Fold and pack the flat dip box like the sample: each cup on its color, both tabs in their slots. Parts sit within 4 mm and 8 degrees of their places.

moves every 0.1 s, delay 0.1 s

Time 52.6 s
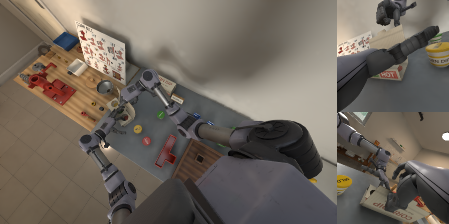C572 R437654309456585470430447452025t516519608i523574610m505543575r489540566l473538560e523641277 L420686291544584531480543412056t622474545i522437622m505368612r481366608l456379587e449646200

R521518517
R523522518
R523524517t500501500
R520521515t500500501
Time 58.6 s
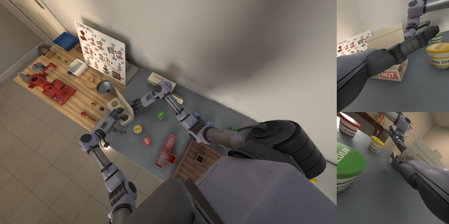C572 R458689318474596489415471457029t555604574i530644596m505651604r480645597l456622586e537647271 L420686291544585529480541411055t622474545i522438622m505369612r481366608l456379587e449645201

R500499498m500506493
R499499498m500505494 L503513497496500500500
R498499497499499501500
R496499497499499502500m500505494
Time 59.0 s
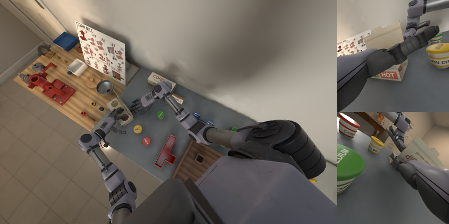C572 R457688317474596488415471457031t555604574i530643597m505655601r480645597l456622586e536647271 L420686291544585529480541411055t622474545i522438622m505369612r481366608l456379587e449645201

R496499496499498502500m500503496
R496499496
R497499496m500501498
R496500496500499500500
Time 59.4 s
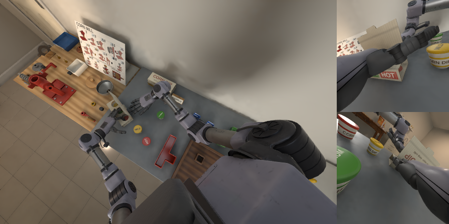C572 R455688316472595487416469455031t555604574i530643597m505656599r480645597l456622586e535647271 L420686291544585528480540411055t622474545i522438622m505369612r481366608l456379587e449645201

R496500496
R496500495
R496500495500499499500m500502498
hold
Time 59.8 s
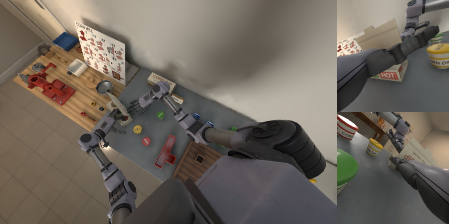C572 R454687315471595486417468455030t555604574i530643597m505654601r480645597l456622586e534647271 L420686291544585529480540411055t622474545i522439622m505369612r481366608l456379587e448645201

Rm500502497
Rm500504495
Rm500503495
R501501498m500503496 L503510496498499504500
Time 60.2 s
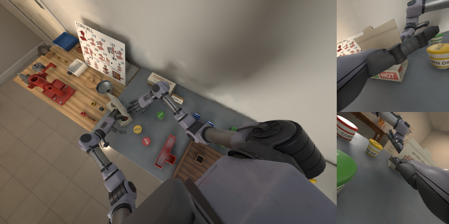C572 R454687315471595486417468454030t555604574i530643597m505654602r480645597l456622586e534647271 L420686291545585529480540411055t622474545i522439622m505369612r481366608l456379587e449645201

R506498501501501498500 L504504497502498510500
R512493505502503496500 L505498498504495513500
R517486508502504495500m500500501 L505491501504492511500m500501500
R517477509502504496500m500497503 L504482502503488508500
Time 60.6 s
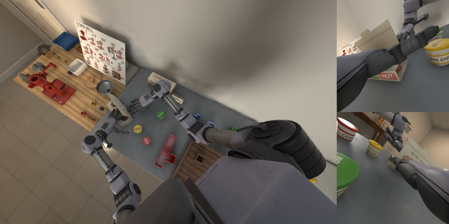C572 R457685317473596488415471456031t555604574i530643597m505657598r480645597l456622586e535647271 L421685291532588534479541411054t622474545i522440623m505369612r481366608l456379587e454647199

R513468509m500497504 L502476502501484504500i500501500
R507462505500501500500 L501472498499483500500
R500458500498500502500 L499467492498484497500
R493456497496498505500 L494462485496486494500
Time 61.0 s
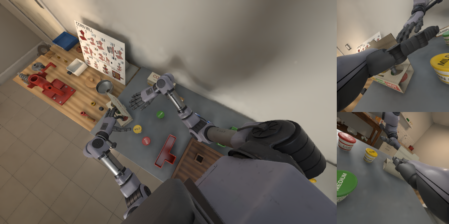C572 R467670319475596490413473460030t555604574i530643597m505654602r480645597l456622586e543646271 L426674291521589540496541409053t622474545i522442622m505370612r481366608l456379587e470649195

R489455495495497508500 L490460477493489492500
R488456494495496509500 L488465470491493491500
R487455493494496509500 L488473462490496490500
R490466494495497507500 L489485455490499490500
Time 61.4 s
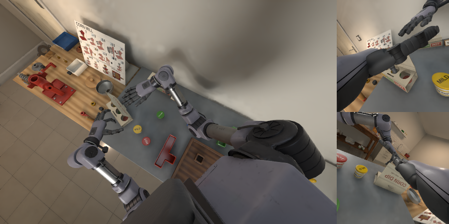C572 R457652317465592482419461457030t555604574i530643597m505654602r480645597l456622586e537646277 L417660280525590534515531406053t622474545i522442622m505370612r481366608l456379587e465651192

R495483497 L491496450490500490500
R499497499499499501500 L494503446490501490500
L496506444489501490500
L495506445489501490500
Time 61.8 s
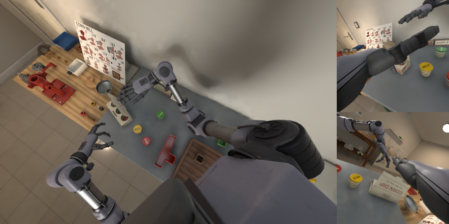C572 R461644315461590479421456457030t555604574i530643597m505654602r480645597l456622586e541643279 L420657259538590521517515403053t622474545i522442622m505370612r481366608l456379587e453648170

L495506445490500490500
L496505456492500492500
L498503476495500495500
hold
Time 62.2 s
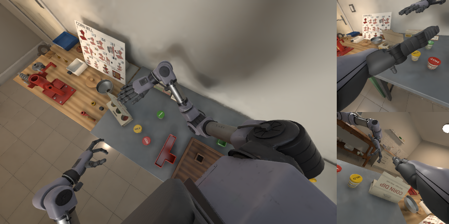C572 R460644315461590479421456458030t555604574i530643597m505654602r480645597l456622586e541643279 L419659239549587509518500402053t622474545i521442622m505370612r481366608l456379587e438632142

hold
hold
hold
hold
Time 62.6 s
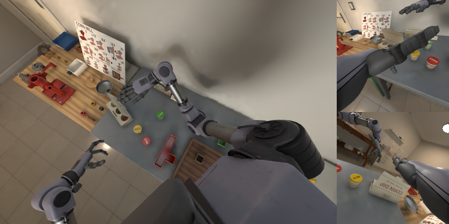C572 R461644315461590479421456457030t555604574i530643597m505654602r480645597l456622586e541643279 L419659239550586509518499402053t622474545i521442622m505370612r481366608l456379587e437631140

R499500500 L499500501
R498500500
hold
hold
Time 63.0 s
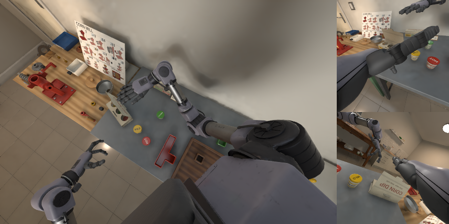C572 R460644315461590479421456457030t555604574i530643597m505654602r480645597l456622586e540643279 L418659239550586509518500402053t622474545i521442622m505370612r481366608l456379587e436631140

L500501500
hold
Lt497508514i501493503m500508503r500502501
Lt482523541i502478506m500540506r502521510l502507507
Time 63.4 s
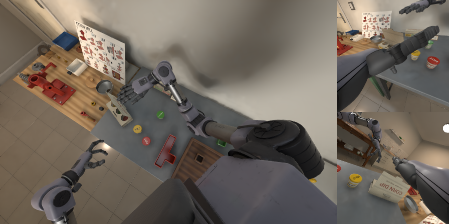C572 R460644315461590479421456457030t555604574i530643597m505654602r480645597l456622586e540643279 L418659239550586509518500402053t622474545i522442623m505370612r481366608l456379587e436631140

Lt457531559i503467504m500572487r506570505l509540519
Lt428528557i503464498m500569467r507587469l515573501
Lt414515537i502475497m500541462r504561450l514570466
Lt439506516r501521457l507538455
